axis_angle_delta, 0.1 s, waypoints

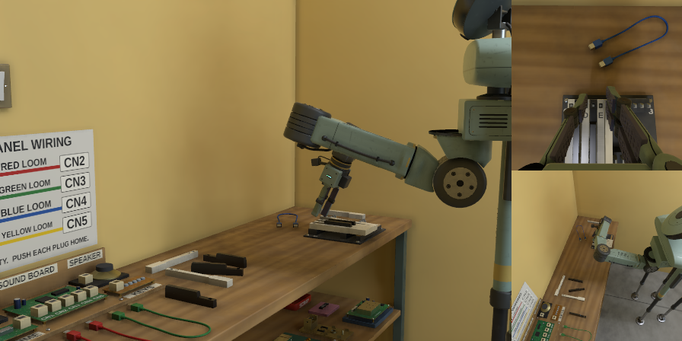R 596 -409 72, 40 -12 -91, -29 -96 0, 31. Base. Camera 315 1402 440, 25 -96 -14, -97 -26 0

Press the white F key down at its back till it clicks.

position: 0.0 0.0 -1.3; gripper: 3.1
base: 0.0 0.0 0.0
